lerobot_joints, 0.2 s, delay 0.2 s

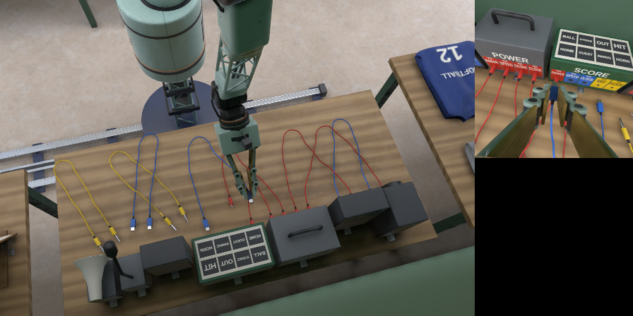R joints 78 54 138 7 -52 3, 144 -703 152, 4 -64 -77, -100 -5 0, 15. Torso joints 286. Base. Camera -7 -1043 1302, 12 37 -92, 97 -25 2
{"j1.pos": 78.2, "j2.pos": 53.9, "j3.pos": 138.2, "j4.pos": 7.0, "j5.pos": -52.0, "j6.pos": 2.6, "grip.pos": 9, "t1.pos": 285.9, "forward.pos": 0.0, "left.pos": 0.0, "turn_left.pos": 0.0}

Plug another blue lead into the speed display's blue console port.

{"j1.pos": 67.0, "j2.pos": 53.6, "j3.pos": 134.6, "j4.pos": 17.9, "j5.pos": -47.8, "j6.pos": 4.0, "grip.pos": 0, "t1.pos": 285.9, "forward.pos": -0.1, "left.pos": 0.0, "turn_left.pos": 0.0}
